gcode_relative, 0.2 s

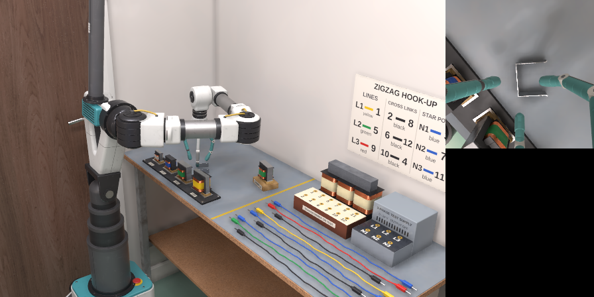R 435 -1 855, -2 6 -100, 43 -90 -6, 64, tips 0 -38 200, 34 20 200, -33 19 200. Base. Camera -623 -1727 1837, 51 75 -42, 82 -57 0

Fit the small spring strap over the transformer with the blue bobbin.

G91 G1 X-0.6 Y6.9 Z-0.5 A-1.0 B-0.6 C11.4 S64.7
